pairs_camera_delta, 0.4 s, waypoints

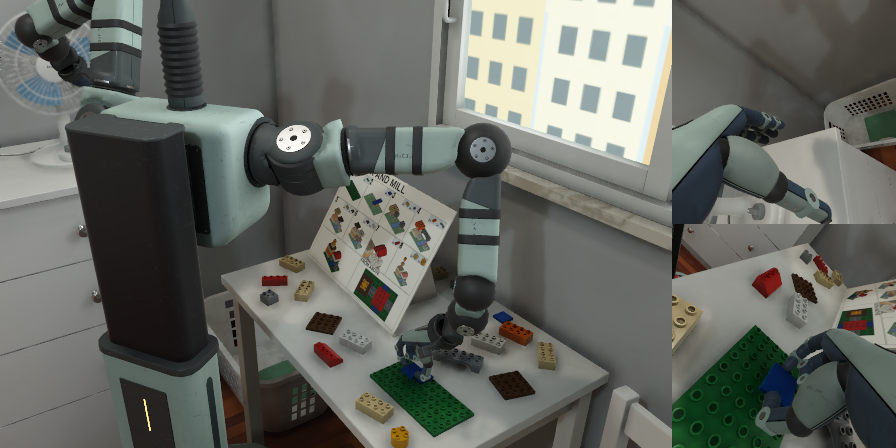R 144 285 1167, -10 93 36, -54 -36 76, 16, tips 14 19 91, 14 58 92, 5 37 53, -8 36 47. L -557 -262 1455, 1 90 43, -41 40 -82, 81, tips 13 10 103, 18 -89 104, 3 -90 105, -11 -90 102. Base. Camera 792, -1 -90 -43

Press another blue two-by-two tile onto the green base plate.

R: position x=-13 y=+13 z=-11 rotation rx=-0.3 ry=-0.3 rz=+0.1 grip=-15 thumb thumb_x=+0 thumb_y=+6 thumb_z=-3 index index_x=+1 index_y=-8 index_z=-3 middle middle_x=+0 middle_y=+0 middle_z=+1 ring ring_x=+0 ring_y=+0 ring_z=+1 | L: position x=+0 y=+0 z=+0 rotation rx=-0.1 ry=+0.1 rz=-0.1 | base forward=+0 left=+0 turn_left=+0.0
